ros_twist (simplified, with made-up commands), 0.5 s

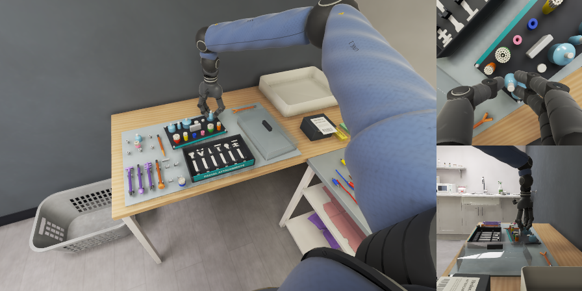R 923 -323 102, 0 1 -100, 72 69 0, 14, tips 0 -19 176, 15 18 178, -15 17 178. Camera 133 -37 760, 63 -26 -73, -38 -93 0

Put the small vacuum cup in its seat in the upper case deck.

twist: {linear: {x: 0.083, y: 0.051, z: -0.038}, angular: {x: 0.00, y: 0.00, z: -0.48}}
gripper: {position: 0.000}
thumb: {thumb_x: 0.000, thumb_y: 0.000, thumb_z: 0.000}
index: {index_x: 0.000, index_y: 0.000, index_z: 0.000}
middle: {middle_x: 0.000, middle_y: 0.000, middle_z: 0.000}
